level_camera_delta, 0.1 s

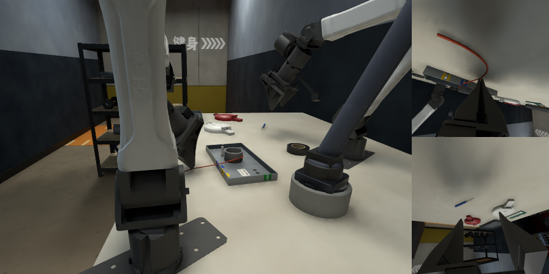R 263 125 797, -38 82 44, -69 6 -72, 75. L -37 226 497, 55 74 40, -65 7 76, 2. Camera 241, 0 30 96, 100 0 0

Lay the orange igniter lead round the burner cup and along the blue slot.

L501501500500499501524
